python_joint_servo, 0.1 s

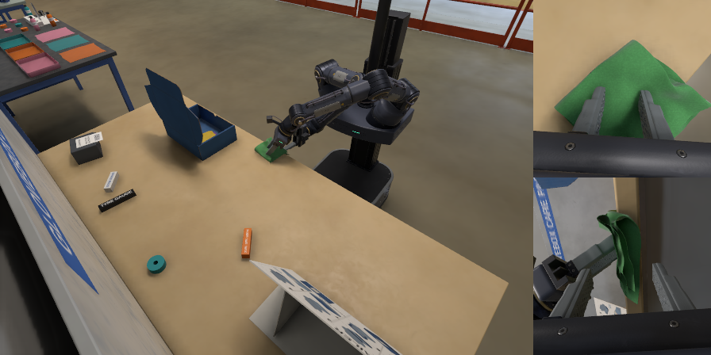R joints -58 93 -45 126 47 -81 126, 511 -134 792, 99 -11 8, 8 -1 -100, 64. L joints -15 64 23 64 -31 37 -16, 623 -141 818, 31 -47 -83, -84 -54 0, 36. Torso joints 388. Base. Camera 1399 566 1675, -52 -49 -70, -64 76 -6
right.servo_j([-1.014, 1.624, -0.787, 2.198, 0.816, -1.415, 2.191])
right.gripper.move(0.064)
left.servo_j([-0.263, 1.110, 0.395, 1.120, -0.546, 0.644, -0.278])
left.gripper.move(0.036)
torso.move(0.388)
base.move(0.000, 0.000, 0.000)

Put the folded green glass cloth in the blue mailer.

right.servo_j([-0.983, 1.660, -0.800, 2.145, 0.842, -1.444, 2.187])
left.servo_j([-0.264, 1.114, 0.393, 1.119, -0.547, 0.646, -0.278])
